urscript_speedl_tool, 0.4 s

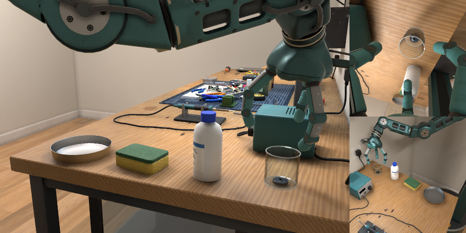R 190 159 553, -7 97 22, -69 11 -71, 99, tips 0 -58 152, 50 29 152, -50 29 152. Camera 270, 0 25 97, 100 0 0

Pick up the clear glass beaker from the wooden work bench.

speedl(in_tool([0.003, -0.002, 0.010, 0.00, 0.00, 0.00]), a=5)
rq_move(105)
set_thumb([0.000, 0.015, 0.000])
set_index([-0.013, -0.008, 0.001])
set_middle([0.013, -0.008, 0.001])
